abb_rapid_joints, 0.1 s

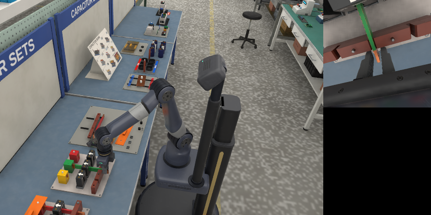R joints -37 28 87 0 65 38, 407 265 857, 0 -1 -100, -1 -100 1, 18. Torso joints 361. Base. Camera 87 1188 1945, 6 -81 -58, -99 -13 8
MoveAbsJ [-37.4,28.0,87.2,-0.3,64.8,38.3], vmax, fine, tool0;
g_MoveTo 17.9;
Set_torso [361.1];
Set_base [0.0,0.0,0.0];

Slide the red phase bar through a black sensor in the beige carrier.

MoveAbsJ [-36.0,25.4,85.8,-0.6,68.5,34.5], vmax, fine, tool0;
Set_base [0.1,0.0,0.0];
